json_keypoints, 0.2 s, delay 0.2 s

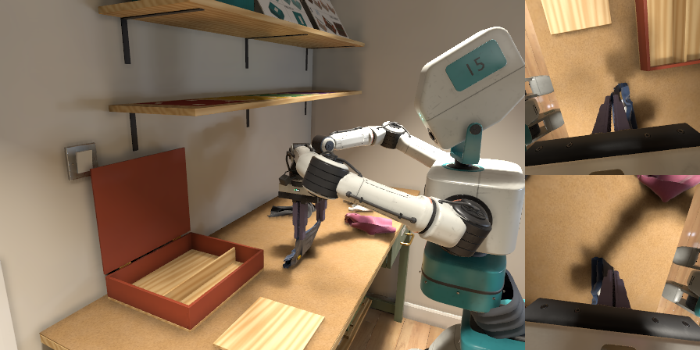R 493 -70 124, 0 0 -100, -100 -2 0, 2. L 490 107 124, -1 1 -100, 100 1 -1, 7. Base. Camera 30 1109 596, 49 -83 -25, -86 -51 -1
{"right": {"points": [492.5, -70.5, 243.9, 503.6, -70.1, 123.9, 481.7, -70.6, 123.8]}, "left": {"points": [490.9, 106.2, 243.8, 503.7, 106.9, 123.7, 476.9, 106.7, 123.9]}, "base": [0.0, 0.0, 0.000]}

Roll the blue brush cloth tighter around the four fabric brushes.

{"right": {"points": [491.8, -70.6, 264.8, 501.9, -70.4, 144.8, 481.9, -70.6, 144.8]}, "left": {"points": [489.9, 106.4, 265.5, 503.1, 107.2, 145.4, 475.6, 107.0, 145.5]}}
